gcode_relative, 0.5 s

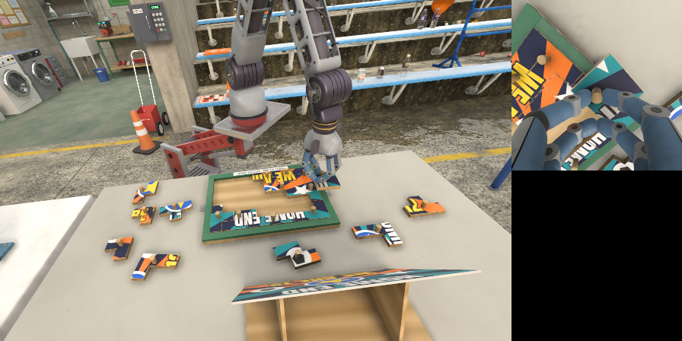R 703 -243 899, 0 0 -100, 99 -10 0, 8, tips 19 -12 146, 18 13 146, -18 6 143, -18 -6 143. Base. Camera 872 -768 1335, -48 63 -61, 83 55 -8

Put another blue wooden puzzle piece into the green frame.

G91 G1 X-33.8 Y-63.0 Z-4.1 A0.0 B-0.1 C4.7 S0.0
